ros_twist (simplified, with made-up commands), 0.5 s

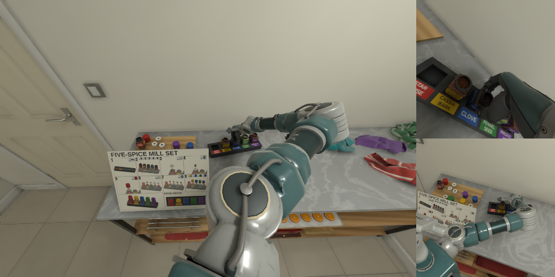R 128 -731 78, -3 -2 -100, 55 -83 0, 39, tips 15 18 124, 24 72 126, 7 72 126, -10 43 56, -22 42 51. Base. Head -70 45. Camera 77 -84 707, 24 -66 -71, -94 -34 0

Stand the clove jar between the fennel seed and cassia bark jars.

twist: {linear: {x: 0.001, y: 0.001, z: -0.004}, angular: {x: -0.01, y: 0.00, z: 0.00}}
gripper: {position: 0.024}
thumb: {thumb_x: 0.000, thumb_y: 0.000, thumb_z: 0.000}
index: {index_x: 0.000, index_y: 0.000, index_z: 0.000}
middle: {middle_x: 0.000, middle_y: 0.000, middle_z: 0.000}
ring: {ring_x: 0.000, ring_y: 0.000, ring_z: 0.000}
little: {little_x: 0.000, little_y: 0.000, little_z: 0.000}
cmd_vel: {linear: {x: 0.000, y: 0.000}, angular: {z: 0.000}}
head: {pan: 0.00, tilt: 0.00}
